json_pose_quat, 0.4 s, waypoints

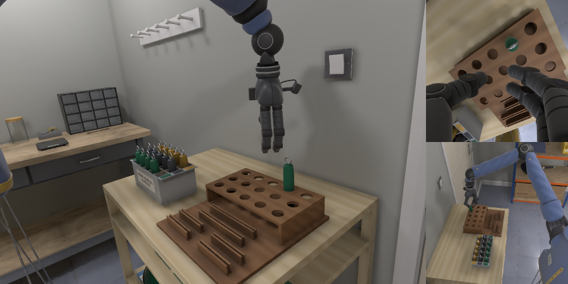R 672 -704 210, 5 6 -100, -74 -67 -8, 30, tips 0 -27 177, 15 25 179, -15 26 178. Base. Camera 67 -1084 432, 68 67 -28, 68 -73 -10
{"arm": {"position": [0.672, -0.704, 0.210], "rotation": [0.040, -0.913, 0.405, -0.012], "gripper": 0.030, "thumb": [0.000, -0.027, 0.177], "index": [0.015, 0.025, 0.179], "middle": [-0.015, 0.026, 0.178]}, "base": [0.000, 0.000, 0.000]}

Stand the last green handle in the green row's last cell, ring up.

{"arm": {"position": [0.690, -0.752, 0.204], "rotation": [0.036, -0.913, 0.405, -0.017], "index": [0.015, 0.026, 0.179]}}
